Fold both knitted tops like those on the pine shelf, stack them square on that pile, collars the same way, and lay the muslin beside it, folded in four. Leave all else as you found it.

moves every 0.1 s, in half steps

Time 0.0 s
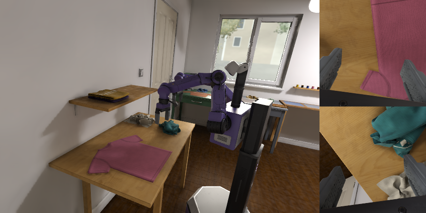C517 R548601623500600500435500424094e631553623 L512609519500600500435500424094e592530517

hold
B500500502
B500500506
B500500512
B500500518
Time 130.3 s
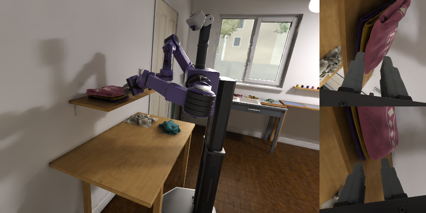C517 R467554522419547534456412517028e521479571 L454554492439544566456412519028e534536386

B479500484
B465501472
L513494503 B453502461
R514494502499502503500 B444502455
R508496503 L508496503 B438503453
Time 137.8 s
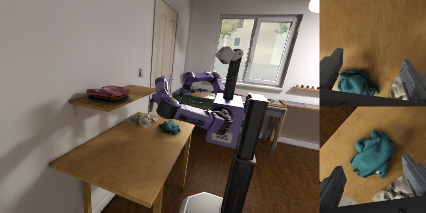C517 R554595579490600499420492440090e627542630 L503599530494600506409492542090e513560443

R527498531503474474500 L504502513483490484500
R520498521503482483500 L503500510488492490500
hold
hold
hold
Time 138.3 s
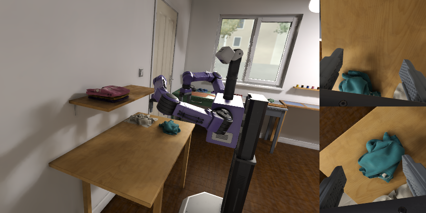C517 R557594583500600500427500432090e627542630 L504599532500600499407500538090e513557450

hold
hold
hold
R498500501
hold
hold
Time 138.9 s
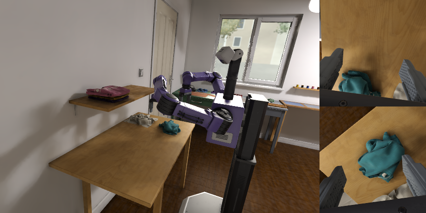C517 R557594583500600500426500432090e627541630 L504599532500600500407500538090e513558450

hold
R503512519493512499496
R505524538487522500492
R505534551482530500500
R506536553483530502495
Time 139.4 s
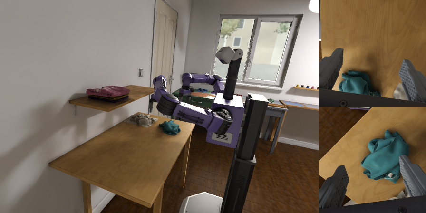C517 R558599589499600492418495443076e631547633 L504599532500600500407500538090e513558450

R504536549483532502500
R504536545485530501496
R503536541484530499500
R503538541484530499496
R501540538482532500500
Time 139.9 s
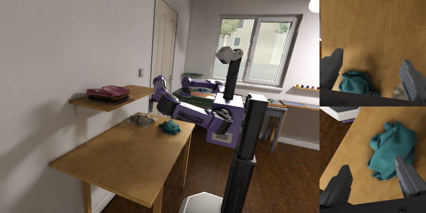C517 R559606598496598480408489463069e640560637 L504599532500600500407500538090e513558450

R500540536483532502495
R499540530483530502500
R497542526485530501496
R496542522484530499500
R494544519482530500497
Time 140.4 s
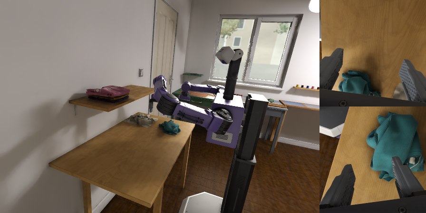C517 R558616605489594469402485489060e647571638 L504599532500600500407500538090e513558450

R492544515479528499500
R491546513479526497500
R490546512477524494500
R490548512475524495495
R491550509475524495500
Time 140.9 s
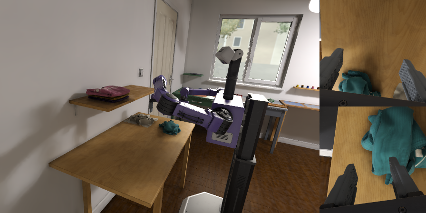C517 R556627609484588455401488512052e649576637 L504599532500600500407500538090e513558450

R491550509476524496497
R491552509476524496500
R490552507475524495497
R489554505475524495500
R489552505476522496500
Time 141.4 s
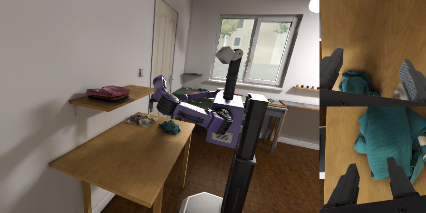C517 R554640611477577441406498534046e648577638 L504599532500600500407500538090e513558450

R493536504483514497500
hold
R500502500
hold
hold
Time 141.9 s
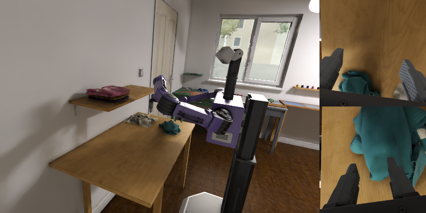C517 R553643611475574438408500538046e647577638 L504599532500600500407500538090e513558450

hold
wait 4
R504512491513502500494
R510526484526502498488
R511532481533502499500
R509530487532500497500
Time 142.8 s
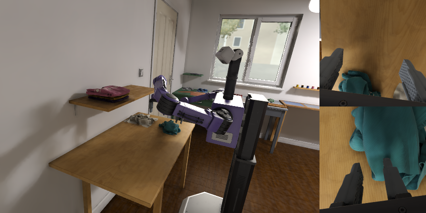C517 R554647609475582448408496539034e649579637 L504599532500600500407500538090e513558450

R504528494521500498500
R501526497511500499500
R500526500
R500524500
R500522500
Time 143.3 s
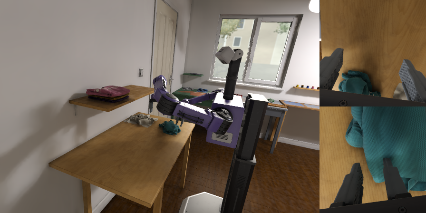C517 R555653608475586456408493538034e647578638 L504599532500600500407500538090e513558450

R500518500
R500516500
R502514499
hold
hold
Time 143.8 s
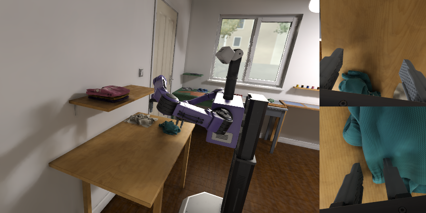C517 R555656608475586456408493538034e646577638 L504599532500600500407500538090e513558450

hold
hold
R496504502500500500496
R495502503500500500491
R493502504
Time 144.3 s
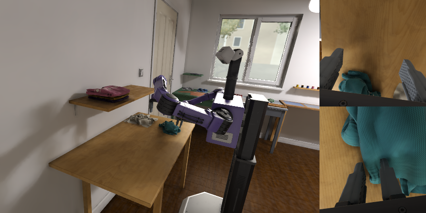C517 R554656608475586456408492538025e645577638 L504599532500600500407500538090e513558450

R493502504499500498496
R491504504
R493504504499500498496
R495502503
R495502503502500499496
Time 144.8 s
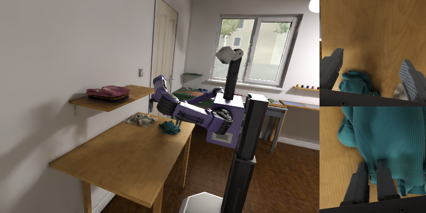C517 R553656609475586456408493538013e643575639 L504599532500600500407500538090e513558450

hold
R496504502500500500497
R498504501500500500494
hold
R500504500499500498507
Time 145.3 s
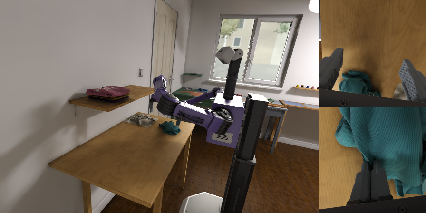C517 R552656609475586456408492538006e642575639 L504599532500600500407500538090e513558450

R500504500499500498503
hold
hold
hold
R500502500500500500495
hold
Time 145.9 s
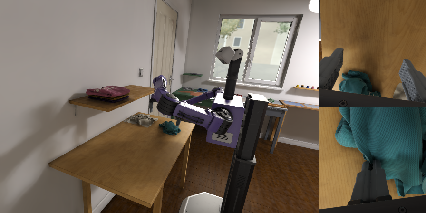C517 R552656609475586456408493538004e642575639 L504599532500600500407500538090e513558450

hold
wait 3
R502488499506500495500
R504472498513502489500
R504456498517502485500
R504448498519500484500
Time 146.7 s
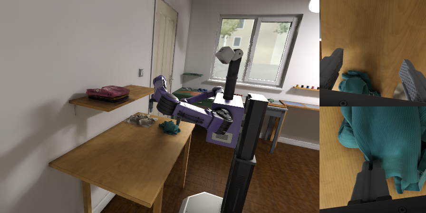C517 R552652609479590461408495539004e642573639 L504599532500600500407500538090e513558450

R505442497519500484500
R505438497517500485500
R506434495518500487500
R505430493517500489500
R507426487518500491500
